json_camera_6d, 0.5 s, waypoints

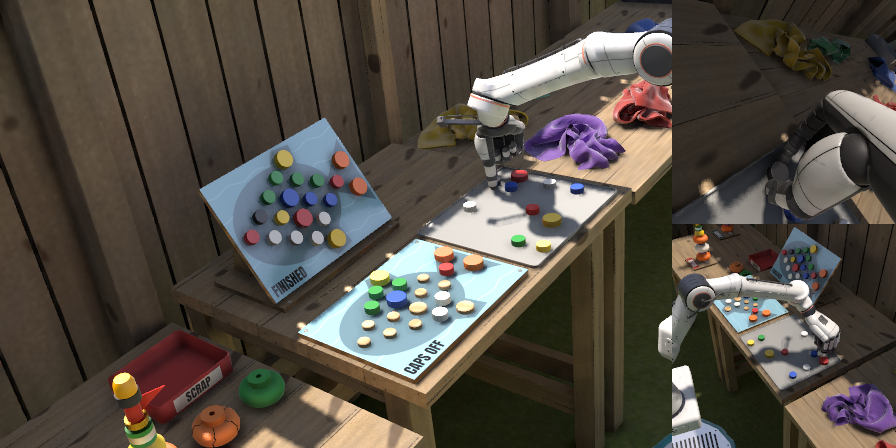R 382 -115 2021, 16 86 48, 21 -50 84, 12, tips 21 42 176, 22 89 178, 9 62 103, -14 57 92, -30 56 83. Base. Camera 1764, -16 -87 -47
{"arm": {"position": [0.382, -0.115, 2.021], "rotation": [-0.963, 0.035, 0.267, 0.214, -0.503, 0.837], "gripper": 0.012, "thumb": [0.021, 0.042, 0.176], "index": [0.022, 0.089, 0.178], "middle": [0.009, 0.062, 0.103], "ring": [-0.014, 0.057, 0.092], "little": [-0.030, 0.056, 0.083]}, "base": [0.000, 0.000, 0.000]}

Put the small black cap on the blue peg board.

{"arm": {"position": [0.367, -0.125, 1.994], "rotation": [-0.973, 0.057, 0.225, 0.167, -0.502, 0.849], "gripper": 0.000, "thumb": [0.022, 0.054, 0.174], "index": [0.024, 0.079, 0.175], "middle": [0.009, 0.062, 0.095], "ring": [-0.014, 0.058, 0.084], "little": [-0.029, 0.058, 0.076]}, "base": [0.000, 0.000, 0.000]}
